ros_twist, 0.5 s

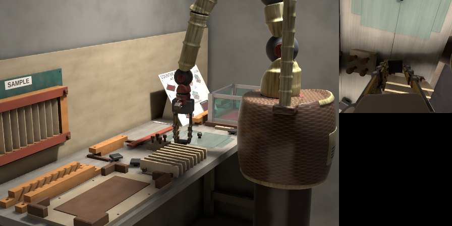R 444 60 912, 1 0 -100, -99 -14 -1, 43. Base. Camera -380 1958 1556, 41 -88 -25, -91 -42 -1

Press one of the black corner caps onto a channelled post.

twist: {linear: {x: -0.036, y: -0.113, z: 0.140}, angular: {x: 0.00, y: 0.00, z: 0.00}}
gripper: {position: 0.034}
cmd_vel: {linear: {x: 0.000, y: 0.000}, angular: {z: 0.000}}
